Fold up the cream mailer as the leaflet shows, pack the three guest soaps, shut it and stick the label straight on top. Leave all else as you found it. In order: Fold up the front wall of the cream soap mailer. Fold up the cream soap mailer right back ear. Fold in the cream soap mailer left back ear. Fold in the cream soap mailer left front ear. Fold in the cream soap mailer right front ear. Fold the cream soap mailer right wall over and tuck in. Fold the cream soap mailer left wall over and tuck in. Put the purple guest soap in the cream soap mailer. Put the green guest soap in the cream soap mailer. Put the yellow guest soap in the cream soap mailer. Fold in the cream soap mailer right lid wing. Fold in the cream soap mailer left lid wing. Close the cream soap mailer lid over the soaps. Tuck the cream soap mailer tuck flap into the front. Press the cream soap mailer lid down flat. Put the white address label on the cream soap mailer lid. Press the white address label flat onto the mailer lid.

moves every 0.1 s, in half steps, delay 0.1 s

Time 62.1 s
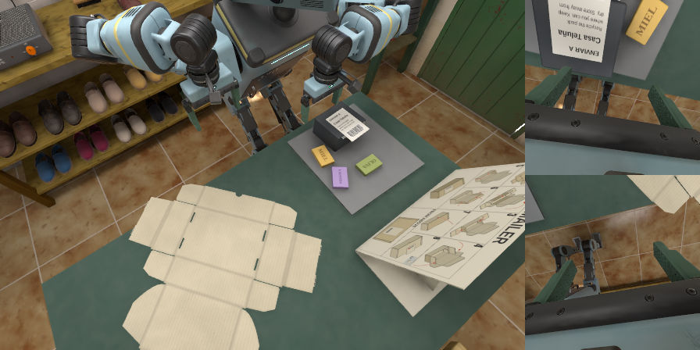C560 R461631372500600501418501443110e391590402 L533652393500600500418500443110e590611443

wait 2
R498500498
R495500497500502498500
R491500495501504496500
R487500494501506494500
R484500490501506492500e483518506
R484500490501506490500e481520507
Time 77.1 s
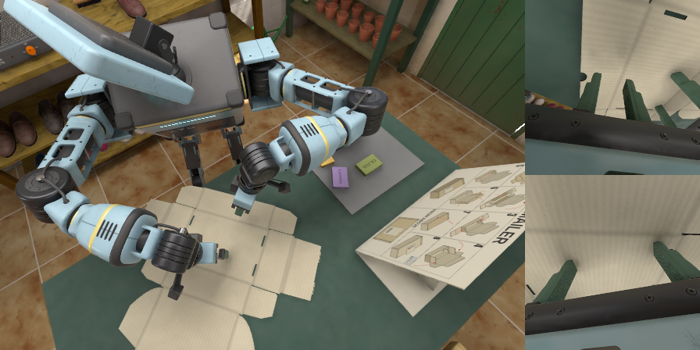C560 R446683295500598519400500502110e376621315 L472671324469595492473483405033e555627369

hold
L503510506501500490516
L508520511501500478532
L508522513502498473500
L508520511502498473523
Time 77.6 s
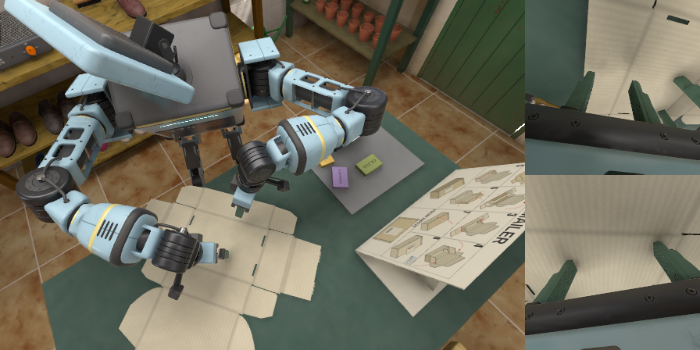C560 R447683295500598519400500502110e376621315 L473674326479597492471486405064e552625366

L508522513502498473500
R500506502 L508522511501500476500e475478481
R500518502 L505520507500500486500e484490488
R500530500 L500520500e493504493
R502534500 L499520496
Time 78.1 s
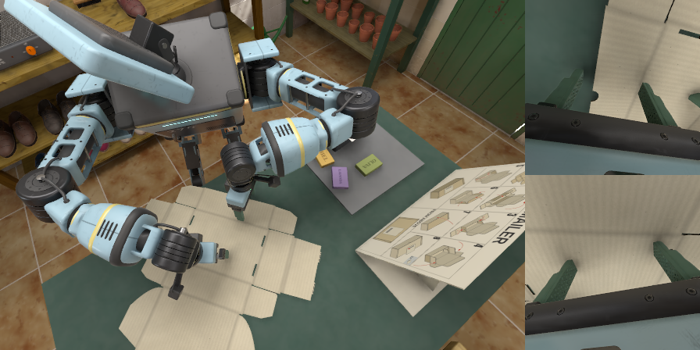C560 R447683295500598518400500502110e376621315 L475679329497600493470492405080e547622362

L499520492
R502534502 L495512480
R503534504 L492508469
R503534506 L491508461
R503534508 L491506463
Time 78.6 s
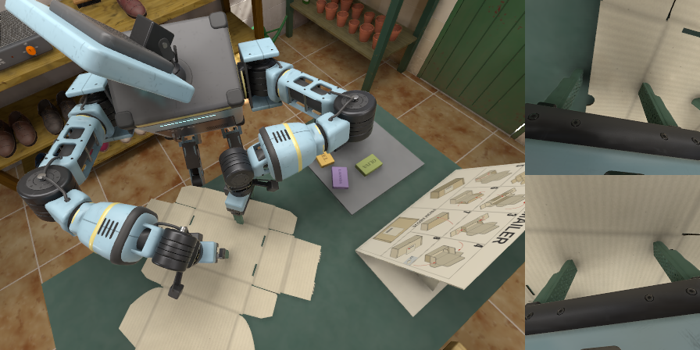C560 R447683295500598518400500502110e376621315 L474682327498600494470494405081e545623360

L494500473
L494494475490500503500
R503534510 L495488480485500506500
L496486484483500506500
L496484484483498506500
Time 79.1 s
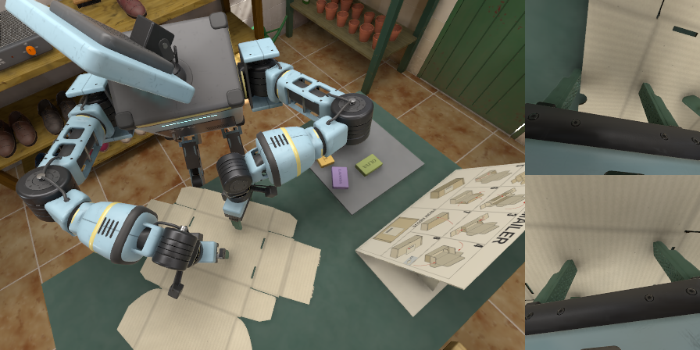C560 R447683294500599517400500502110e376621315 L473680323497600491470490405081e545623360

L496482484483498508500
L496478484486502518500
L496476482492504529500
L496478482498504531500
L496482482499504524500
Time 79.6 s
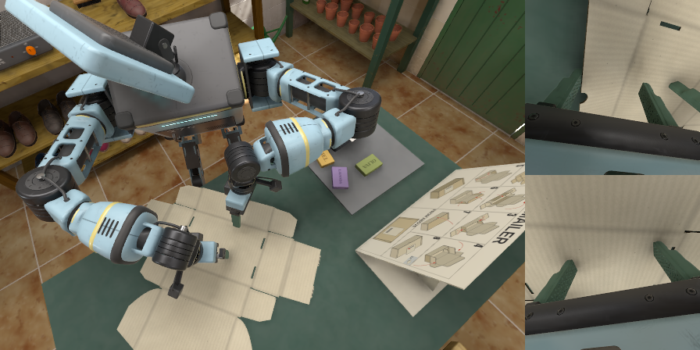C560 R447683294500599516400500502110e376621315 L473675322483597483471479407081e552625366

L496484482501504522500
L498484482501504522489e516512516
L497480478497506525500e519514520
L499478476495506525500e519514518
L497488480496504517500
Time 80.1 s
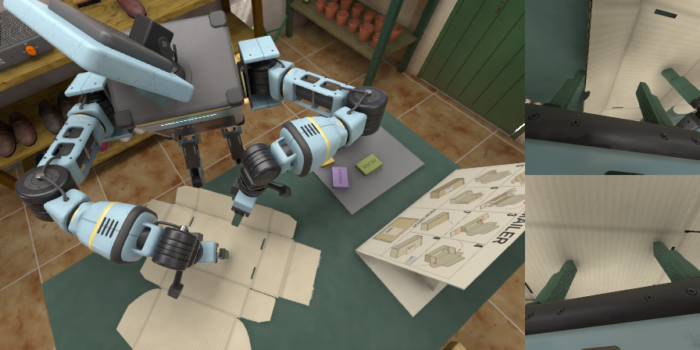C560 R447683294501599516400500502110e376620315 L472670320465593486471475408071e555628369

hold
hold
hold
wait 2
L502504488500502500486
L502506484502504500462
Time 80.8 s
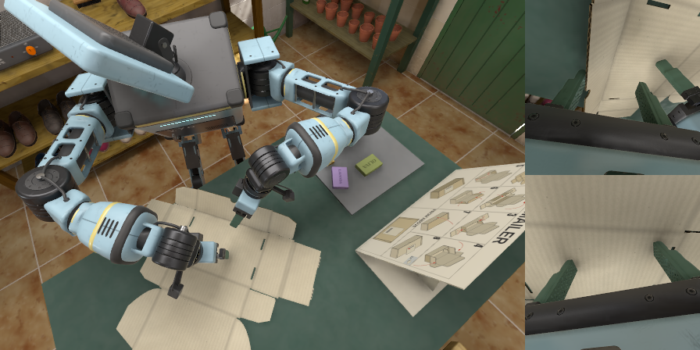C560 R447683294501599517400500503110e376620315 L471669319458590487471473408071e556629370

L504504485498502502500
L507502493492500503460
L506502499490498499500
L504504501491496491473
L503506504492496487500
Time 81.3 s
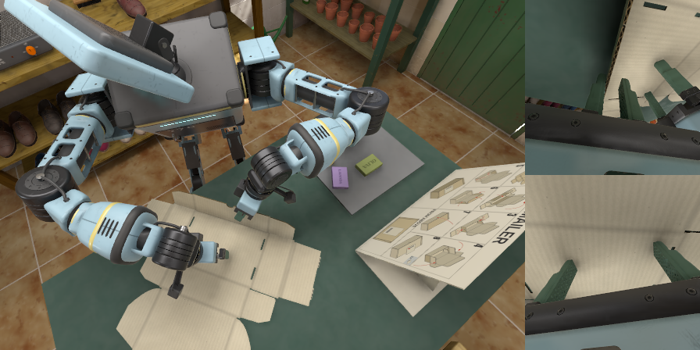C560 R447683294501599517400500503110e376620315 L472669318458590484470470410010e557629371

L501506504492496487500
L500506500
R503530510
R503508508
R503488508506498499500 L497506496499496492500
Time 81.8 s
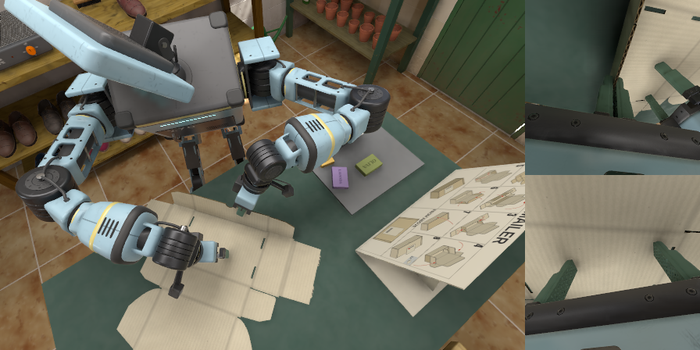C560 R447683295500599517400500502110e376621315 L472669320463591481470468410003e557628372

R503484504506486499500 L484506502499484492500
R499488490504474499500 L471506512499472494500
R498498486502470502500 L464506515499466494500
R498500484502468502500 L464506515501464494500
R500500484502468500500 L464506515503464494500e459466465
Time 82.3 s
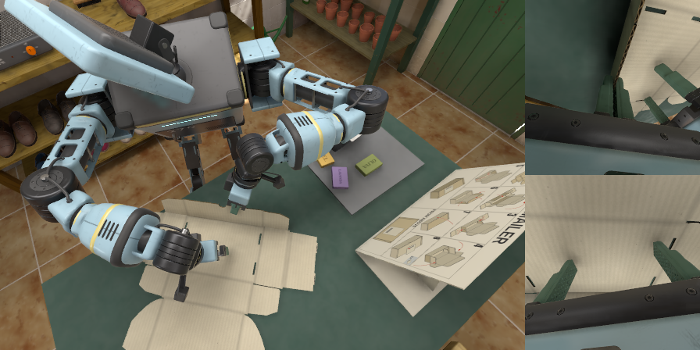C560 R447681294497598520401500486110e378621315 L467669321467591473486468406003e554626369

R498500484502468500500 L464506515503464494500e455464464
R498500484502468500500 L464506515503464494500
R500506486502470500500 L466508515503468494500
R501528490500482502500 L479508511503480494500
R499546496500494502500
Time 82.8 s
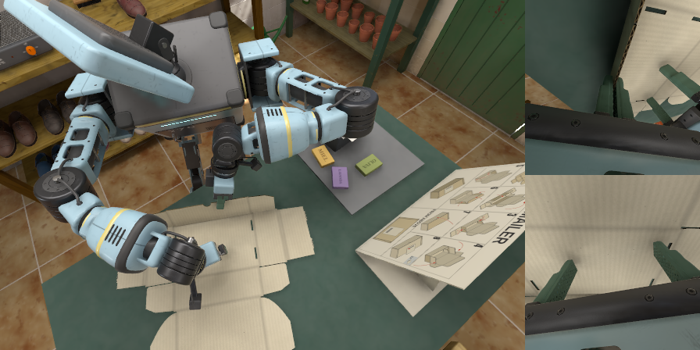C560 R446682289491598520410501455110e384624315 L456669325478591464518468407003e543618360

R500536498
R500536498
hold
hold
L502506500505498495530
hold
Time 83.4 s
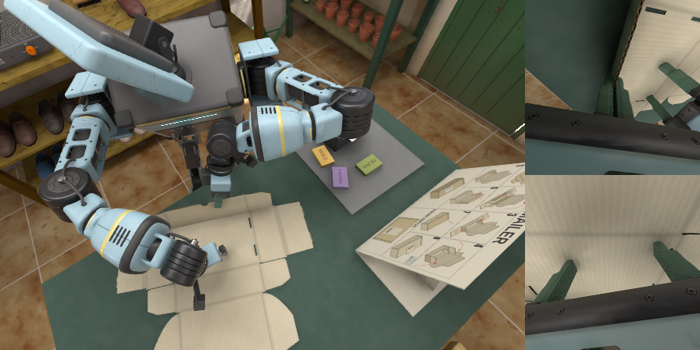C560 R446683289490598519411500455110e384625315 L456670326478590463520467408003e543618360

hold
hold
hold
hold
L509492481497502506500
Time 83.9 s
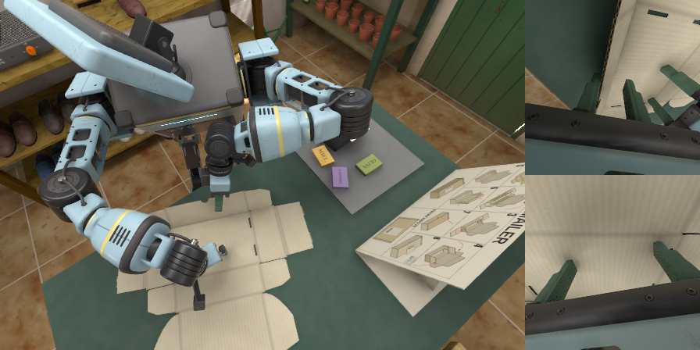C560 R446683289490598519411500455110e384625315 L456670326480592465520468407033e542618359

L522476455490506518500
L532478441488506518500
L531494445491504509500
L528508452e516512512
R496536503502496502500e498510498 L526520456e511512507
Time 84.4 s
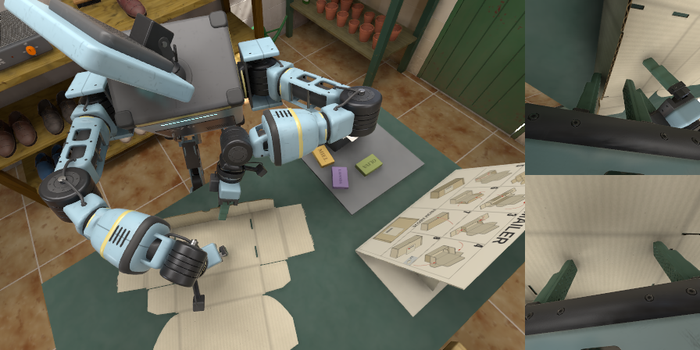C560 R447683289491598519410500456110e384625315 L460666317470587460519464409033e549623364

L524528458502500500500e508516503
L521536463508500501500
L514532472510498501500
L510520484
L508492487500500498477
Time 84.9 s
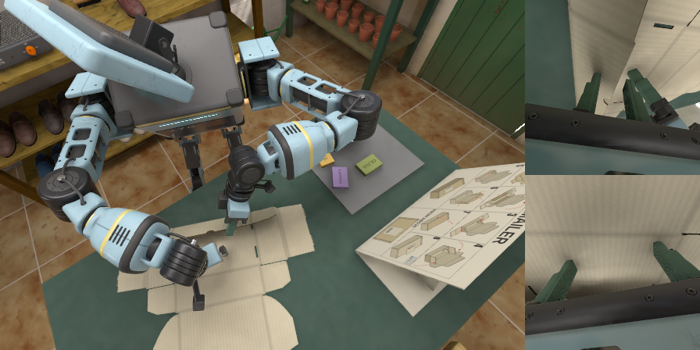C560 R447683289491598519410500456110e384624315 L464671309468587463520468407033e550626364

L509454481493500495500
L511442474487506494495
L511476476488518488500
R496514503502494502479 L515508478490528485518
R492476499 L517518479490530483500
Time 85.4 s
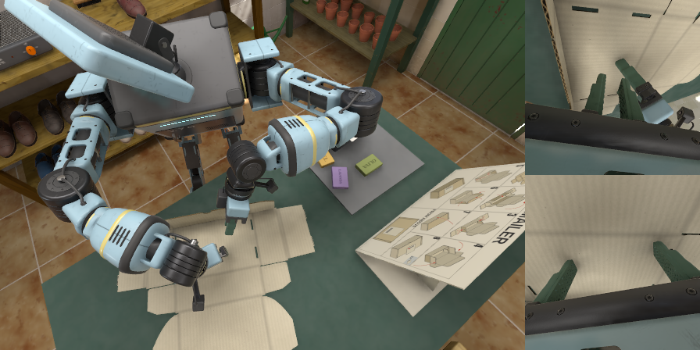C560 R447683289491598519410500457110e384624315 L466664305470587460512462408021e550623364

R476452485500502498482 L518518481490530483511e505502503
R450454462491512493500 L516516484490530483500
R428478447486518490500 L514516484490530485510
R421494442486522488500 L512520482492530485500
R421498440486522488500 L510518482494530483509
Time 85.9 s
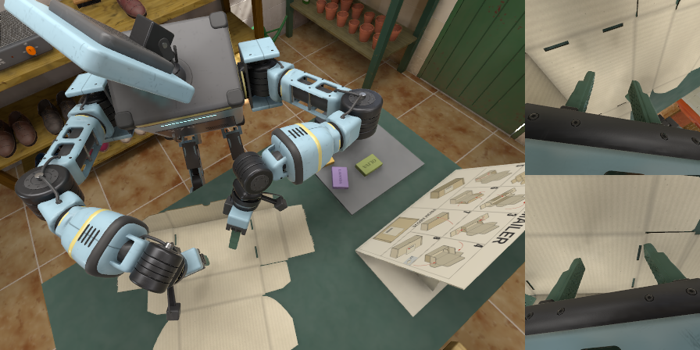C560 R437675282496599514407502462085e374620315 L471668301472587460480454413053e550625364

R421500440486522490500e424496505 L504514487493530481500
R433516451489518491500e438504505 L501514490495530480508
R455542468491512495500e454520502 L499514490495528478500
R477554483496506499500e476524499 L496514488497528478507
R491540493 L494512489499528478500
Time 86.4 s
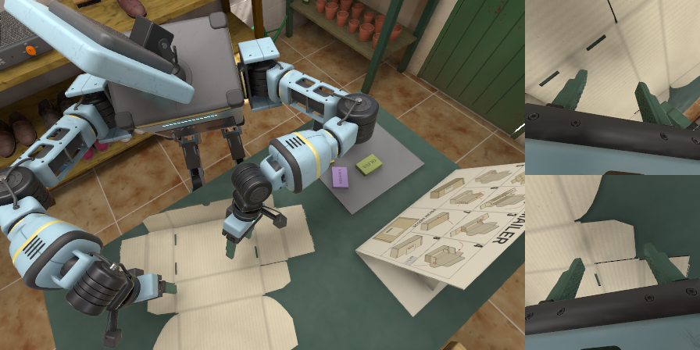C560 R418681268506600502402507479085e354622315 L472673297478590463446457427076e546625360

R498524498 L491510491499528478507
L489510493499528476500
R500514500 L489512491499526476506
R500514500502500498500 L490512489499526478500
L490510489501526478507
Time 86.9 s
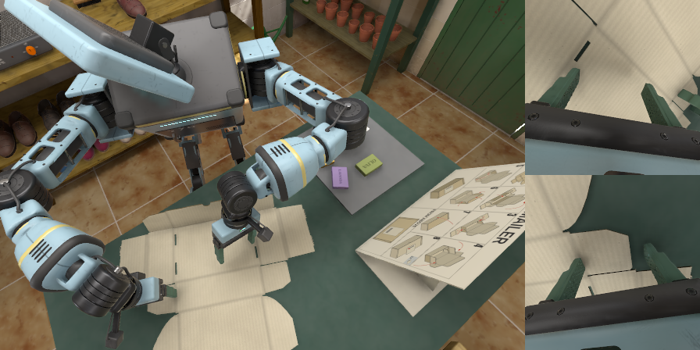C560 R417683268505600501402505479085e354623315 L469675295488593466423470443090e540623356

L488510489501526478500
L486510490499528478507e467488482
L488510489499528476500e468486484
L490510489499526476507e470488486
L488510489499526478500
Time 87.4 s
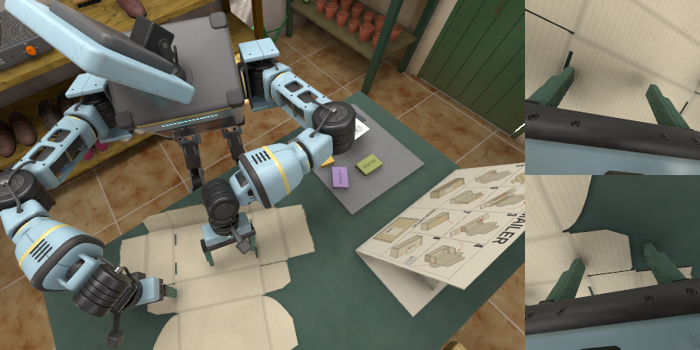C560 R417683268505600501402505479085e354623315 L467678292500595467407488466104e531621351

L493522491499520482500
L495538495501510492500
L500540498
L500536500
hold
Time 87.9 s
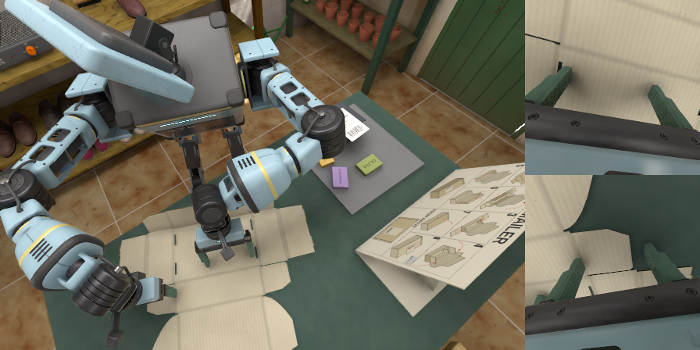C560 R417683268505600501402505479085e354623315 L465681290507594465402500479110e526621348

hold
R504510501504504497500 L500538500
R511506505504506497500 L500540500
R519504507503506495500
R527504506
R531506504 L500540500
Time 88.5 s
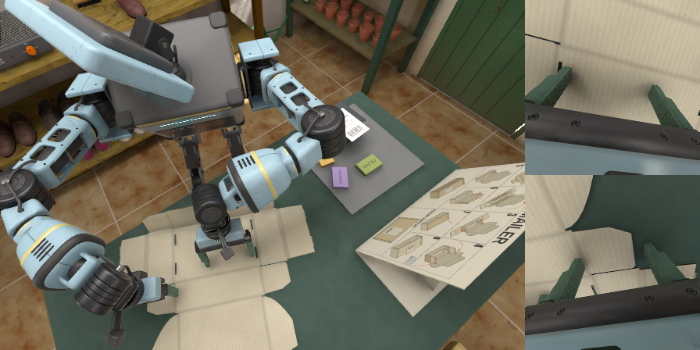C560 R419683269506600501402506482085e356623315 L465681290507593465402500479110e526621348

R529504502
R520500501
R518494501
R520488501508498497500
R522484501516498500500
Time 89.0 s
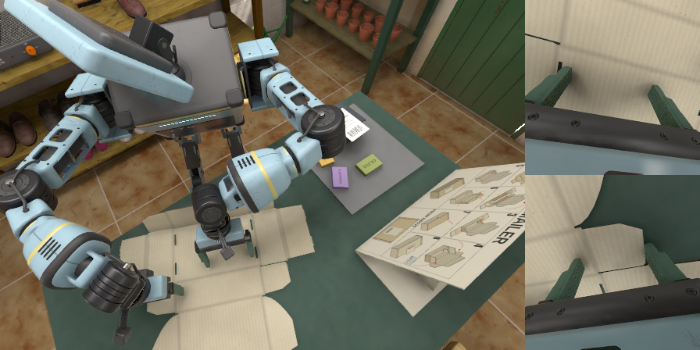C560 R422683269505600501402505483086e358623314 L465681290507593465402500479110e527621348

R525482503524498501500
R527480504530500500490
R525480505524500499500
R527480508516498496484
R529480508
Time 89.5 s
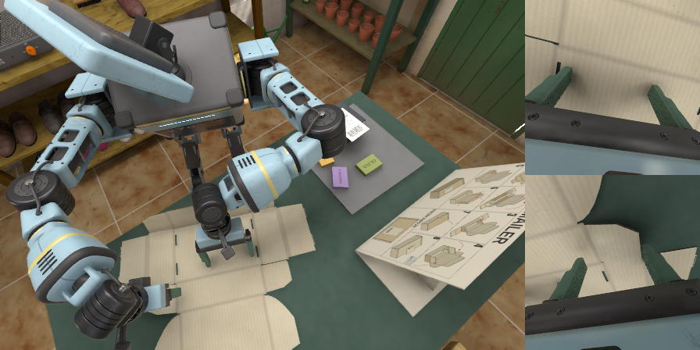C560 R423676269501598519401504484072e371623314 L465681291508593465402500478109e527621348

R536482509505498495488
R536488509
R538496509
hold
R508500497501502496500
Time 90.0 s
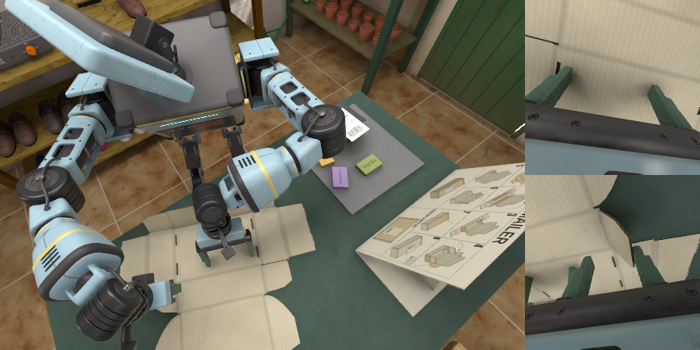C560 R429670271501598522402505482055e376622314 L465681291508593465402500478109e527621348

hold
hold
hold
hold
R499504494
R501506492
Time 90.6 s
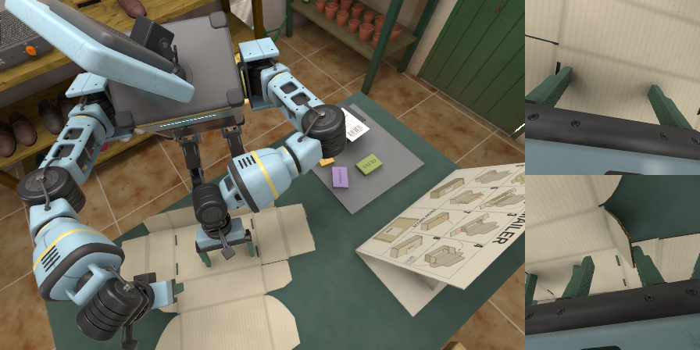C560 R430670271503597522402507483055e376622314 L465681291508593465402500478109e527621348

R501506492
R501504494
hold
hold
R511510488503496508481
R518516481506494515461
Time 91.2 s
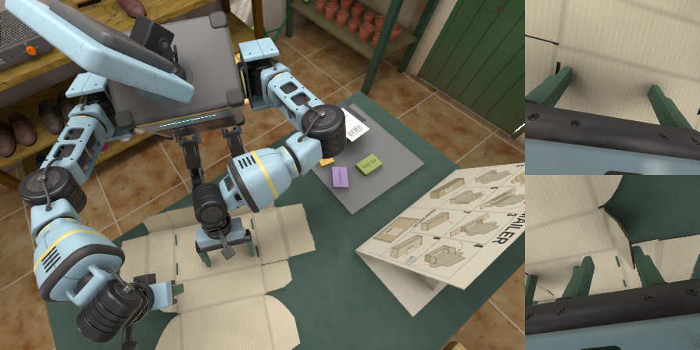C560 R429670270502597522402506483055e380622315 L465681291508593465402500478109e527621348

R511530480508496513500
R497538480509498505500
R492530485
hold
hold
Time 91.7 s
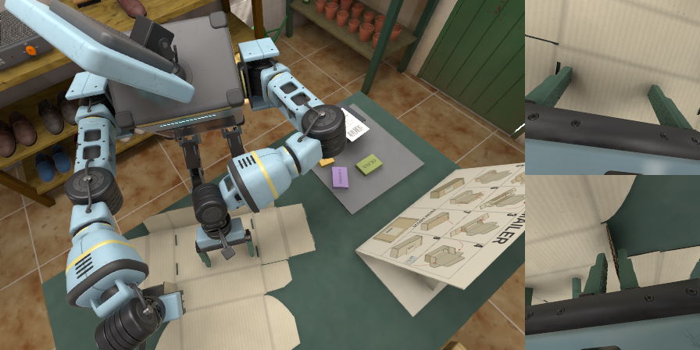C560 R431676267495596528402500480016e394629317 L465681291508594465402500478109e527621348

R501504496500500500484
hold
hold
hold
hold
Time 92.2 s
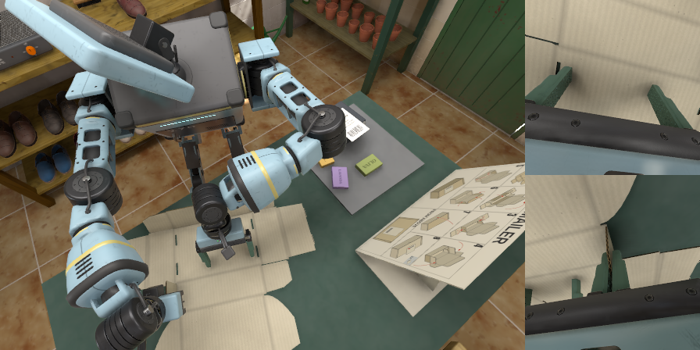C560 R431676267495596527402500480002e394629317 L465681291508593465402500478109e527621348

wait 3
R501500496494500499507
R500498498486500498500
R500496500481500495500
R498494502475500493500e414460494
R499492504469500494500
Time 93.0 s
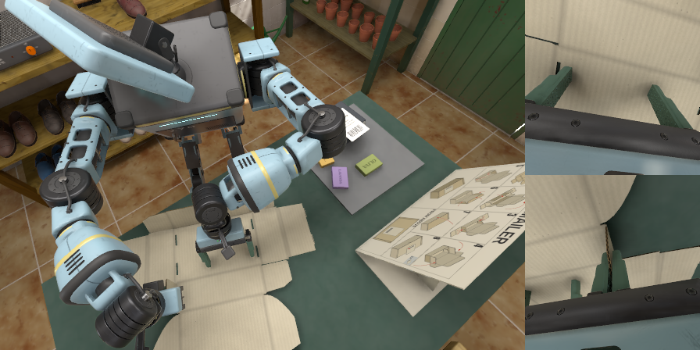C560 R430675267496598519402500481002e382624315 L465681291508593465402500478109e527621348

R497490508467500493500
R496490513465500493500
R495490519465500493500
R495492525465500493500
R494494529467498493500
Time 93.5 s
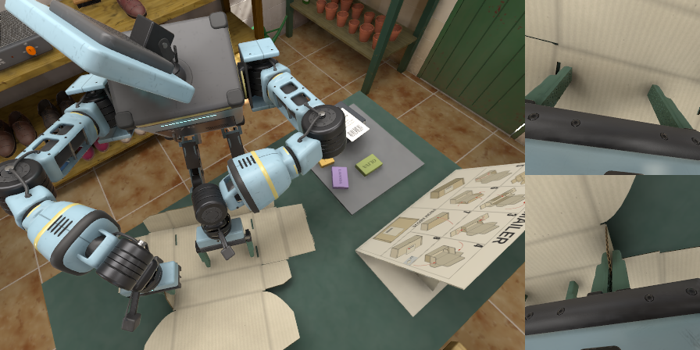C560 R429673271502599486402500481002e361614316 L465681291507594466402500479109e527621348

R495498535469498494500
R496506541479498495500e468478515
R496516547492496497500
R497526549502496500500
R499538549508496503507
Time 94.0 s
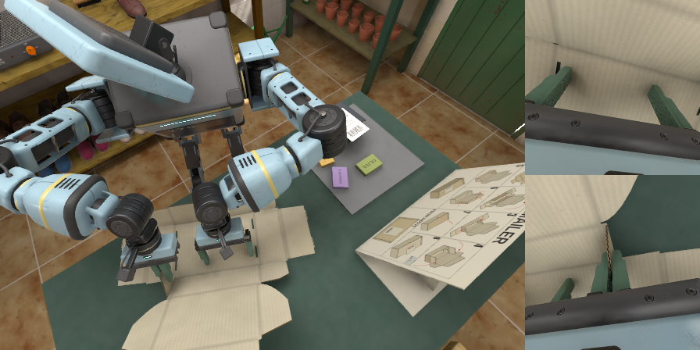C560 R427672279508590457402500482003e349608321 L464681292506594466401500483110e527621348

R501554538
R502570526
R503576510
R506578499
R505564491
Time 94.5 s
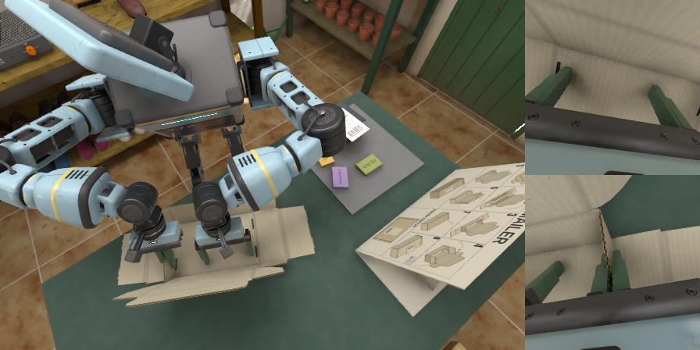C560 R426678287508590456402500482003e348609320 L464681291506594465402500482110e527621348

R505546491
hold
hold
R503538494508498501490 L516506498
R501542496 L535476503502498502500
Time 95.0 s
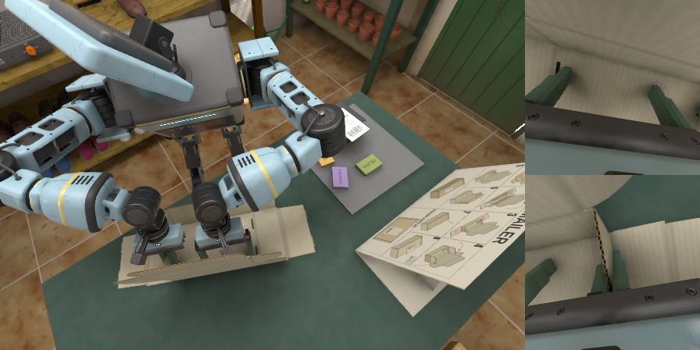C560 R426682287508590458402500481003e349612319 L465681291507594465402500481110e527621348

R500542498 L566468511499502504500
L587478518497504505496
L598492521497504505500e585502563
L598494521497504505500e582504569
L599496518499504504500e577510572
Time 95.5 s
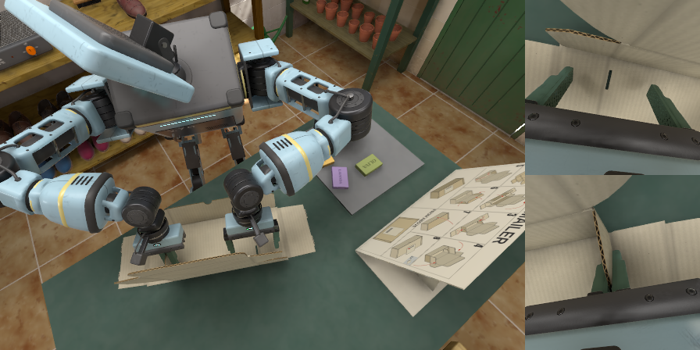C560 R426682287509590457402500481002e348612319 L485675296503593463401497483106e543620359

L601498514497504505500e571516575
L600498508497504506500e563516576
L599500502495504509500
L597500488495504509500
L589502473495504509500
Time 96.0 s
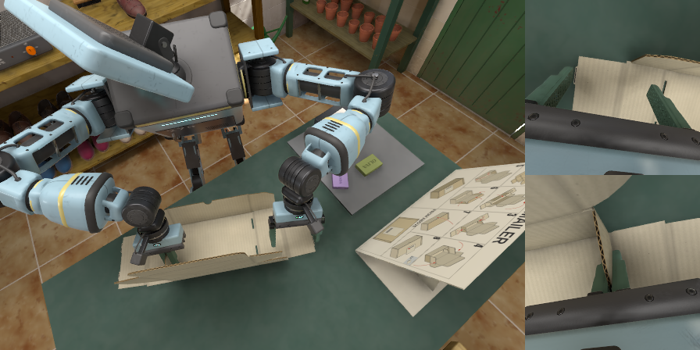C560 R426682287509590457402500481002e348611319 L512674300496591459401490488106e561624379

L560506439495504507500
L525510416495504507500
L480510430e471496450
L451504466
L453502513
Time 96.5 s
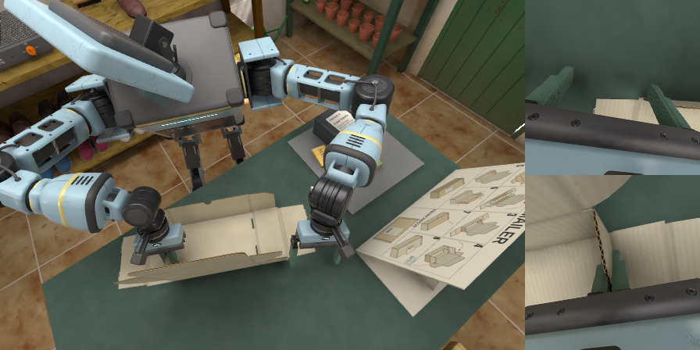C560 R426682287509590457402500481002e348611319 L517674285489589456402484491106e560627376

L470504549
L466502561501496492500
L451498557504494485500
L438496545505492481500
L434496531505492479500e461466455
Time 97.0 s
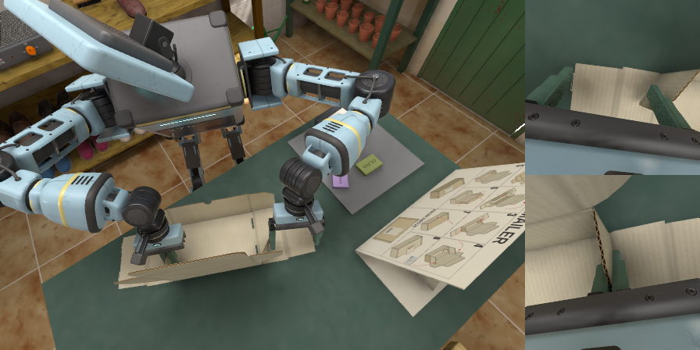C560 R426682287509590457402500481002e348611319 L507673299497590457401491488106e562625379

L435500513504494485500e457468451
L441500494
L448502475502500498500
L454502462
L465504454
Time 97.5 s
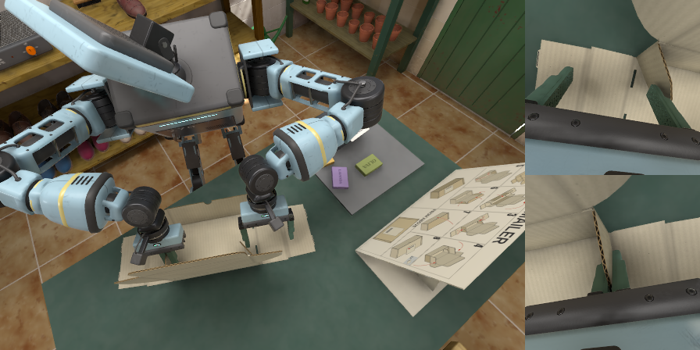C560 R426682287509590457402500481002e348612319 L490672298508591459401501483106e549618365

L475504453
L489502467
hold
L501502494
hold
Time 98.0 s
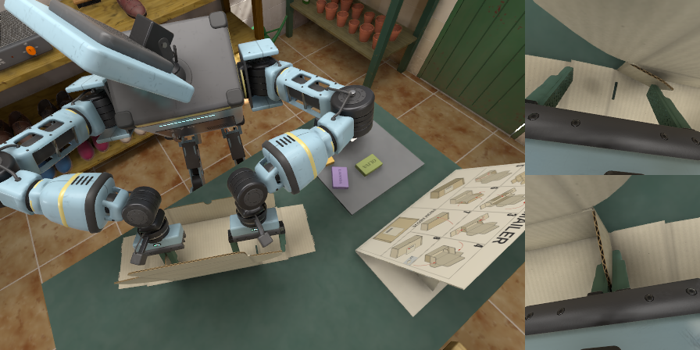C560 R426682287509590457402500481002e348612319 L486672292507591459401500484106e544619360

L501504496
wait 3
L501504494
L503506492
hold
L503506494
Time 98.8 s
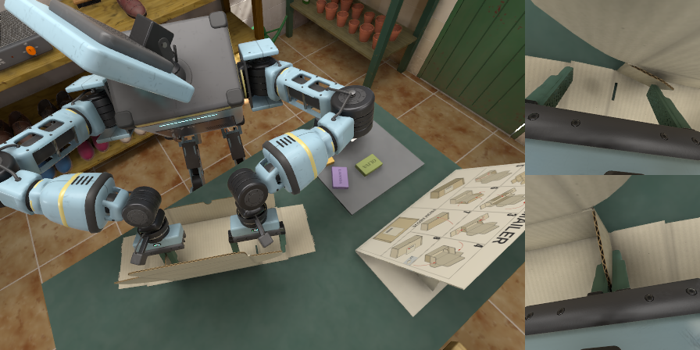C560 R426682287509590457402500481002e348612319 L487672292507591459401500484106e544619360

hold
hold
L509506537
L519510578502498502484e542496543
L528510587e550496554
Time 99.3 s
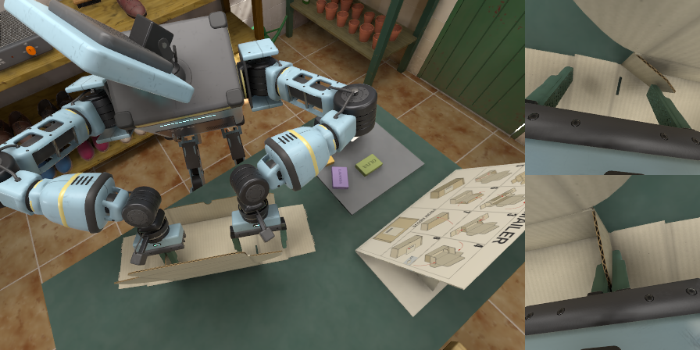C560 R426682287509590457402500481002e348611319 L488673298507591459401500484106e546619362

L537512576504500499465e548502554
L542512557e544506552
L544510538502500500470
L543510530
L544508528500500500470
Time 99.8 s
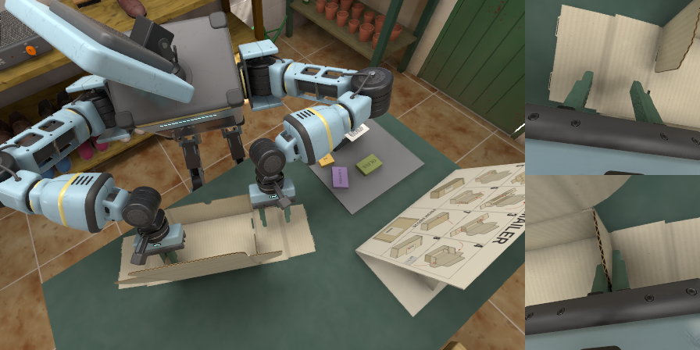C560 R426682287509590457402500481002e348612319 L499675316507591460401500483046e560621379

L543510532
L536510541502500500478
L515510561506500501500
L493508578508500501490e515502534
L472508573506500501500e502492512
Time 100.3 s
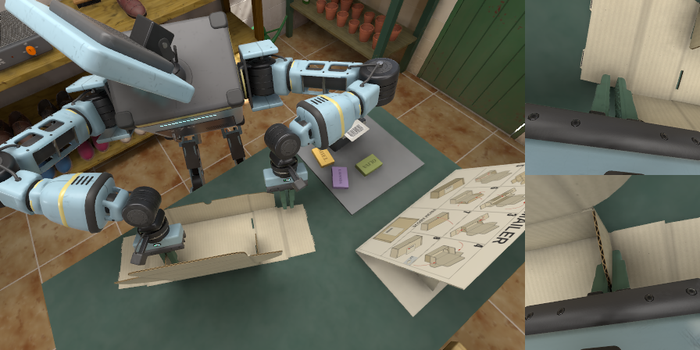C560 R426682287509590457402500481002e348612320 L506677329506592461401500483002e567624390

L455508553e490486483
L440508518e472480447
L438504486498500500500e460476431
L470502458496502503500
L506502443495504509500
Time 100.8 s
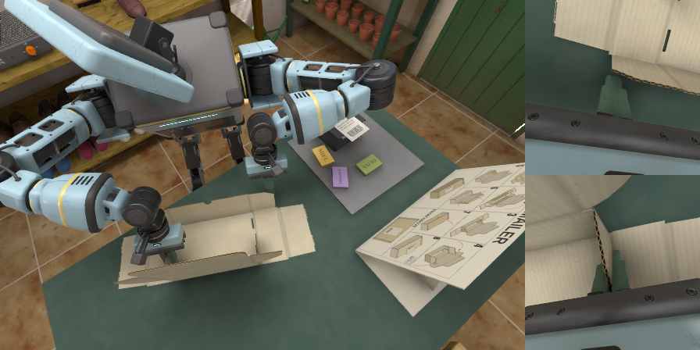C560 R426682287509590457402501481002e348611319 L492678335506592461401499484000e562620381

L518504441500504512500
L508502442504504514500
L491502439512504512500
L481502438518504512500
L466504442525500505500e455484436
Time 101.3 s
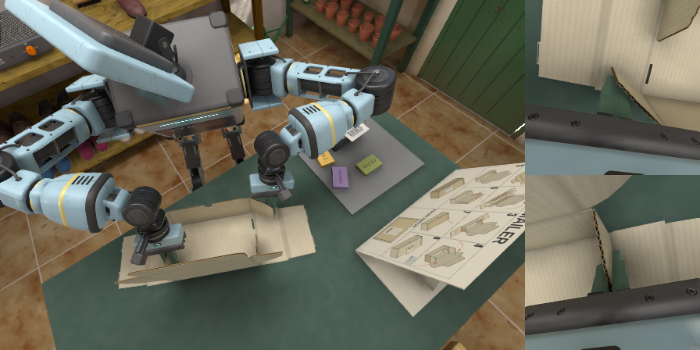C560 R427682287508590457402500481002e348612319 L492678320494594468401489487000e561623378

L450502448528498498500
L440502462529498494500
L438504476529498494500
L437502495527500494500
L435502513523500495500
